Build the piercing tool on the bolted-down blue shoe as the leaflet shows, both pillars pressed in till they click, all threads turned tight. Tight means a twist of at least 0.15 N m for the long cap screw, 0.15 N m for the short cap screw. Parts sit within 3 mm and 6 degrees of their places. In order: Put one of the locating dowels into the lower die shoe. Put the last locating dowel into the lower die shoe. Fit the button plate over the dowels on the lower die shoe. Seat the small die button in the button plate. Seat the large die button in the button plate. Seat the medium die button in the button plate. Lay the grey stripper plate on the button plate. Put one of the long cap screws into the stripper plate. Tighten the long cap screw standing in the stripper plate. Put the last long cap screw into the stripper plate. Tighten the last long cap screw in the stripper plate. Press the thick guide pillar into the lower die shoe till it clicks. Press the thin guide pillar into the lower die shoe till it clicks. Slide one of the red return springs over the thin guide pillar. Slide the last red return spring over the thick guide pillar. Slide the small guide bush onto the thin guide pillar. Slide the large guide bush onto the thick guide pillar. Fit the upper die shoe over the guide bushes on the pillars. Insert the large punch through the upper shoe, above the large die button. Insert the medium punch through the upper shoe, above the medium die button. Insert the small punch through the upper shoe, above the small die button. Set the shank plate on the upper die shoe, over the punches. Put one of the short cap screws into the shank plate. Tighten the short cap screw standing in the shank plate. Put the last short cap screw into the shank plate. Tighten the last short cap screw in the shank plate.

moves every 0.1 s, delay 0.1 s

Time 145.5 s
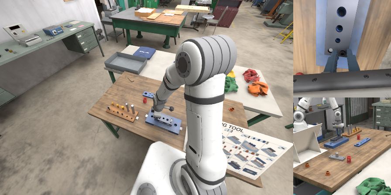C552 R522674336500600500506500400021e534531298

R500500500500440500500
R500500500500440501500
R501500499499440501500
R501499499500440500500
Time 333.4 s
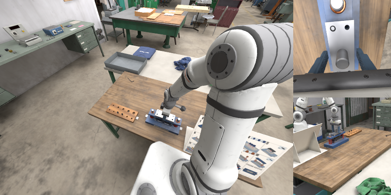C552 R537658333499600501462500407065e546521281

R482465503500492500500
R464482506500483500464
R453501509499477500500
R450513509499475500500
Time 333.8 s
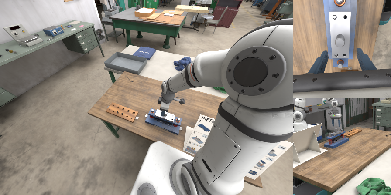C552 R527646335500600501478501402065e542519276

R451519508500474500500
R451521508500473500500
R450521509500473501500
R450522509500474501500
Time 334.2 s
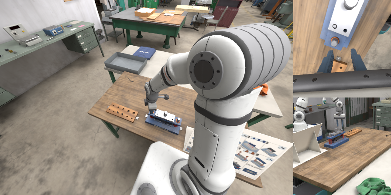C552 R506653339500600500517500401030e530525286

R451522509500474501500
R451521509500474501500
R451521509500474501500
R451521508500474500500
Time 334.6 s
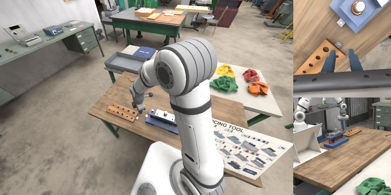C552 R485662343500600500553500415029e516534294

R451521508500473500500
R451521508500474501500
R454520508500475501500
R458518508500477501500
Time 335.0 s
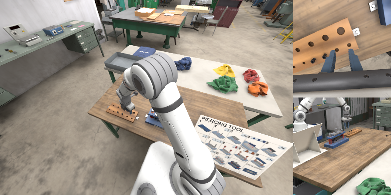C552 R464671346500600500581500442029e503546299

R468513506500483501500
R480508503500490501500
R491503501500495500500
hold
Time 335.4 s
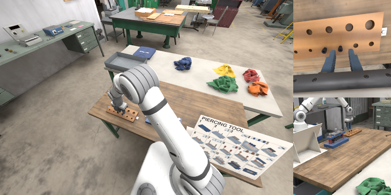C552 R452676348500600500592500462029e496552301

hold
hold
hold
R500507500
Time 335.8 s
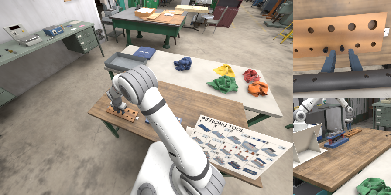C552 R451676348500600500593500462029e496552301

R500514500
R500516500
R500514500
R500508500
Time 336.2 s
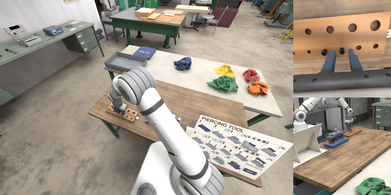C552 R451682348500600500593500462029e495556303

hold
hold
R501499499500500500471
hold
